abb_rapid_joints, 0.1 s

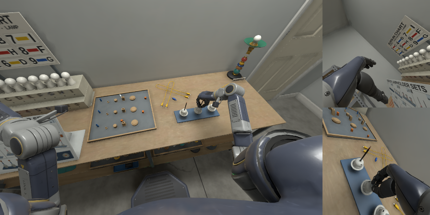R joints 64 36 -48 79 55 -79 -50, 504 -363 105, 0 0 -100, 83 56 0, 1, tips 14 37 124, 23 53 125, 6 53 125, -10 40 63, -21 40 57. L joints 82 28 -73 134 -39 -82 33, 397 457 393, 34 71 -62, -45 -46 -77, 96, tips 15 12 123, 21 -106 124, 4 -106 125, -13 -107 122, -28 -104 102. Torso joints 609. Base. Head -11 54. Camera 104 -16 711, 58 -12 -81, -20 -98 0
T_ROB_R: MoveAbsJ [64.5,35.8,-47.6,78.5,54.6,-78.9,-50.5], vmax, fine, tool0;
T_ROB_R: g_MoveTo 0.7;
T_ROB_R: Set_thumb [13.8,37.5,124.2];
T_ROB_R: Set_index [23.2,53.1,124.9];
T_ROB_R: Set_middle [6.1,53.1,125.4];
T_ROB_R: Set_ring [-9.7,39.9,63.3];
T_ROB_R: Set_little [-21.0,39.8,57.0];
T_ROB_L: MoveAbsJ [81.8,27.7,-72.5,134.4,-39.3,-82.2,33.4], vmax, fine, tool0;
T_ROB_L: g_MoveTo 96.0;
T_ROB_L: Set_thumb [15.0,12.0,123.1];
T_ROB_L: Set_index [21.1,-105.7,124.2];
T_ROB_L: Set_middle [4.0,-106.2,125.3];
T_ROB_L: Set_ring [-12.5,-106.9,121.5];
T_ROB_L: Set_little [-28.1,-104.4,102.2];
Set_torso [609.0];
Set_base [0.0,0.0,0.0];
Set_head [-11.3,53.6];

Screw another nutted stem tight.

T_ROB_R: MoveAbsJ [65.7,26.6,-48.9,90.2,32.7,-72.3,-19.5], vmax, fine, tool0;
T_ROB_R: g_MoveTo 0.0;
T_ROB_R: Set_thumb [16.3,46.4,121.2];
T_ROB_R: Set_index [22.4,49.8,123.5];
T_ROB_R: Set_middle [5.6,47.4,122.6];
T_ROB_R: Set_ring [-9.7,39.9,61.0];
T_ROB_R: Set_little [-21.0,39.8,55.1];
T_ROB_L: MoveAbsJ [81.9,27.5,-72.6,134.3,-39.4,-82.0,33.5], vmax, fine, tool0;
Set_base [0.0,-0.1,0.0];
